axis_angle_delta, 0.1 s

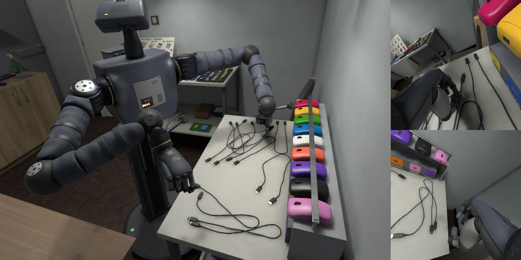R 495 -137 160, 0 0 -100, 100 -1 0, 12, tips 17 27 106, 18 66 108, 6 43 74, -10 40 66, -21 39 59. L 352 482 32, 4 9 -99, 72 -69 -3, 0, tips 12 -38 105, 20 -48 107, 7 -45 63, -10 -43 56, -22 -41 51. Base. Camera 947 -409 672, -69 51 -51, 63 77 -8

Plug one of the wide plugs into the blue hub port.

right position: 0.0 0.0 0.0; gripper: 1.2; thumb: 0.0 0.0 0.0; index: 0.0 0.0 0.0; middle: 0.0 0.0 0.0; ring: 0.0 0.0 0.1; little: 0.0 0.0 0.0
left position: -4.0 0.9 -0.8; rotation: -0.05 0.04 1.00 14.9; gripper: 0.0; thumb: 0.6 -0.9 -0.3; index: 0.2 0.8 -0.7; middle: 0.0 0.0 0.0; ring: 0.0 0.1 0.1; little: 0.0 0.0 0.1
base: 0.0 0.0 0.0
